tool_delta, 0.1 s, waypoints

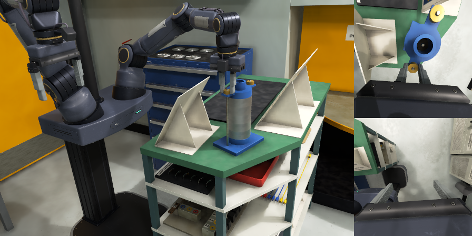R -323 236 756, 0 100 0, -54 0 -84, 110. L 152 360 1002, 1 100 0, 83 -1 -56, 27. Base. Camera 1453, -3 42 91, 100 7 0

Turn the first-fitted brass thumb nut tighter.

R500500500500500500500 L499498500500500508473 B500499500
